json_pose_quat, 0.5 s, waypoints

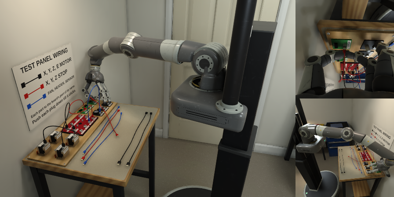R 762 -64 41, -13 42 -90, -97 -23 3, 2, tips 0 -14 157, 30 95 176, 0 11 161, -30 94 177. Base. Camera -155 898 694, 43 -78 -45, -88 -48 -1
{"arm": {"position": [0.762, -0.064, 0.041], "rotation": [0.127, -0.762, 0.607, 0.185], "gripper": 0.002, "thumb": [0.000, -0.014, 0.157], "index": [0.030, 0.095, 0.176], "middle": [0.000, 0.011, 0.161], "ring": [-0.030, 0.094, 0.177]}, "base": [0.000, 0.000, 0.000]}

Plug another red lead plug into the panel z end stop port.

{"arm": {"position": [0.765, -0.076, 0.042], "rotation": [0.073, -0.775, 0.621, 0.094], "gripper": 0.000, "thumb": [0.000, -0.003, 0.151], "index": [0.030, 0.094, 0.176], "middle": [0.000, -0.008, 0.148], "ring": [-0.030, 0.094, 0.176]}, "base": [0.001, 0.000, 0.000]}
